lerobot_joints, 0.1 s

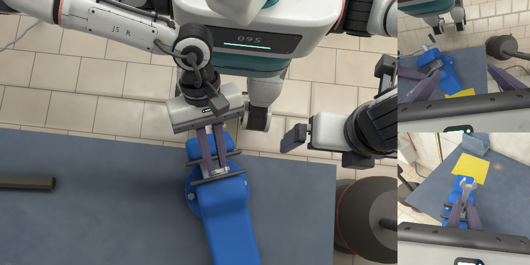R joints -32 147 73 129 97 -62 -104, 411 -40 265, 63 25 -74, 37 -93 1, 14. L joints 147 29 -106 86 139 -107 57, 372 143 356, 0 0 -100, 0 100 0, 128. Torso joints 305. Camera 487 -72 1000, -19 -1 -98, -11 99 1
{"right_j1.pos": -31.8, "right_j2.pos": 146.7, "right_j3.pos": 73.4, "right_j4.pos": 128.8, "right_j5.pos": 97.2, "right_j6.pos": -61.5, "right_j7.pos": -104.3, "right_grip.pos": 11, "left_j1.pos": 147.2, "left_j2.pos": 28.8, "left_j3.pos": -106.4, "left_j4.pos": 85.7, "left_j5.pos": 138.6, "left_j6.pos": -106.8, "left_j7.pos": 57.1, "left_grip.pos": 100, "t1.pos": 305.3}

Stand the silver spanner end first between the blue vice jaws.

{"right_j1.pos": -36.1, "right_j2.pos": 146.6, "right_j3.pos": 74.5, "right_j4.pos": 130.8, "right_j5.pos": 92.2, "right_j6.pos": -62.5, "right_j7.pos": -101.0, "right_grip.pos": 4, "left_j1.pos": 147.2, "left_j2.pos": 28.9, "left_j3.pos": -106.4, "left_j4.pos": 86.0, "left_j5.pos": 138.5, "left_j6.pos": -106.6, "left_j7.pos": 57.1, "left_grip.pos": 100, "t1.pos": 306.3}
